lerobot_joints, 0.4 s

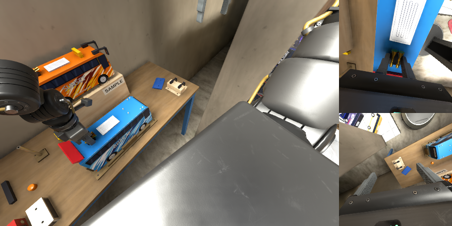R joints -13 145 18 96 -79 52 117, 424 -469 474, 0 0 -100, 0 100 0, 110. L joints 119 7 -126 115 -50 14 -63, 448 92 173, -1 1 -100, -97 -24 0, 31. Torso joints 725. Base. Camera 106 -43 629, 45 -34 -83, -61 -79 0
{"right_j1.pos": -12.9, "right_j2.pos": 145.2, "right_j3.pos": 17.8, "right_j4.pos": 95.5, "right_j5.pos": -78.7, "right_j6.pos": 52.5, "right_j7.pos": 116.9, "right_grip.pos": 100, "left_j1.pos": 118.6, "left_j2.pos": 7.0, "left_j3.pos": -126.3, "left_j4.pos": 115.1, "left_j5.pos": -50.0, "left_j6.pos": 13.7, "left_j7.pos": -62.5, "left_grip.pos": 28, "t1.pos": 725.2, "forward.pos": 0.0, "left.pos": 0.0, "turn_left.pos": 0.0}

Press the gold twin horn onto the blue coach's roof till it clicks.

{"right_j1.pos": -13.3, "right_j2.pos": 145.4, "right_j3.pos": 17.7, "right_j4.pos": 95.0, "right_j5.pos": -78.6, "right_j6.pos": 52.6, "right_j7.pos": 116.6, "right_grip.pos": 100, "left_j1.pos": 116.8, "left_j2.pos": 6.8, "left_j3.pos": -125.9, "left_j4.pos": 114.2, "left_j5.pos": -50.6, "left_j6.pos": 12.7, "left_j7.pos": -63.0, "left_grip.pos": 0, "t1.pos": 725.2, "forward.pos": 0.0, "left.pos": 0.0, "turn_left.pos": 0.0}
